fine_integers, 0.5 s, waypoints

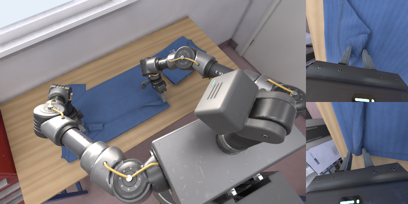R 447 -36 36, -56 -6 -82, 82 8 -57, 31. L 489 469 36, -36 -4 -93, 93 9 -36, 33. Base. Camera 48 202 1021, 38 -16 -91, -43 -90 -2
44687,-3618,3551,-17917,-19822,6206,3094,48877,46885,3599,-19231,-21234,3982,3334,0,0,0

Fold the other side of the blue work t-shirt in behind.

46629,-3454,3981,-18749,-20772,4786,3851,51047,47085,4040,-19772,-21848,2861,4080,0,1,0
